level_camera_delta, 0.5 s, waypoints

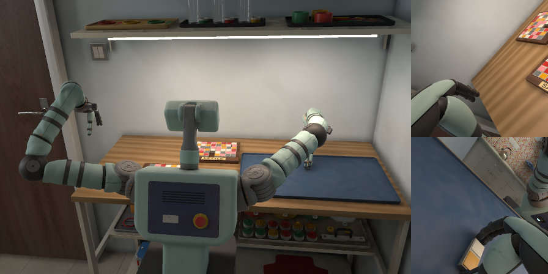R 429 785 1411, 0 100 0, -39 0 -92, 56, tips 12 5 105, 18 73 105, 3 74 105. L -458 551 1331, 0 100 0, -15 0 -99, 81, tips 13 10 103, 18 -89 104, 3 -90 105. Base. Camera 1643, -1 41 91, 100 3 0

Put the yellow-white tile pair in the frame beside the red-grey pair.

R501500500500500500491t500504500i500495500m500495500 L500500500 B500500500
